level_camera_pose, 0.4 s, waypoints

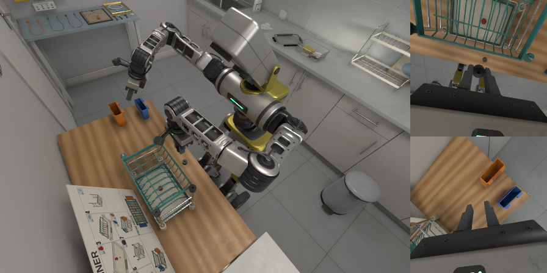R -306 600 676, -42 91 -1, -3 0 100, 26. L -56 615 407, 0 100 0, -61 0 79, 25. Base. Camera 852, 5 79 60, 100 -7 0
R424650419458591499497500600026 L486654352500600500439500579025 B500500500

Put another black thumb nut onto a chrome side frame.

L466648364500600500457500590015
